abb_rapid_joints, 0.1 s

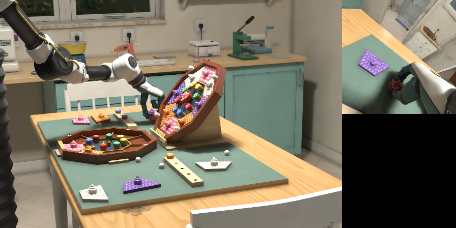R joints 25 19 55 -11 -55 50, 534 -476 826, 0 0 -100, 65 -76 0, 26, tips 15 26 124, 24 67 125, 6 68 125, -10 40 64, -21 39 58. Torso joints 446. Base. Camera -1384 -1283 1331, 91 35 -24, 35 -94 -2
MoveAbsJ [25.2,18.5,55.0,-10.7,-54.8,49.8], vmax, fine, tool0;
g_MoveTo 26.4;
Set_thumb [14.9,26.2,124.5];
Set_index [24.1,66.7,125.4];
Set_middle [6.1,68.4,125.0];
Set_ring [-10.0,40.2,64.2];
Set_little [-21.1,39.1,58.3];
Set_torso [445.9];
Set_base [0.0,0.0,0.0];

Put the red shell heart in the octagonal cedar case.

MoveAbsJ [24.6,19.1,58.1,-9.7,-57.3,49.1], vmax, fine, tool0;
g_MoveTo 10.3;
Set_thumb [16.7,43.2,119.8];
Set_index [22.2,57.0,122.6];
Set_middle [6.1,59.4,122.0];
Set_ring [-10.0,40.2,61.2];
Set_little [-20.5,39.1,56.4];
